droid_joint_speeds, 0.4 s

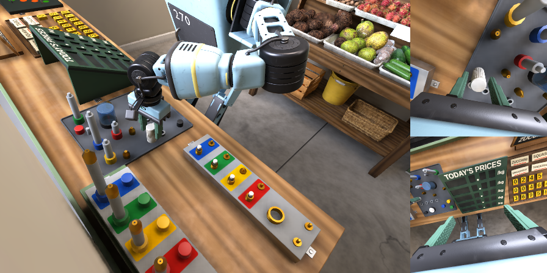R joints 139 38 -77 97 115 -114 67, 438 -193 374, 0 0 -100, 0 -100 0, 110. L joints 121 50 -110 109 90 -75 73, 474 252 47, 0 0 -100, 25 -97 0, 46. Torso joints 432. Base. Camera 739 676 575, -53 -43 -73, -72 68 12

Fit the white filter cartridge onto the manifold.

[0.00, 0.00, 0.00, 0.00, 0.00, 0.00, 0.00, 0.00, -0.01, 0.00, 0.00, 0.00, -0.01, 0.00, -0.02, 0.75, 0.000, 0.000, 0.000, 0.000]
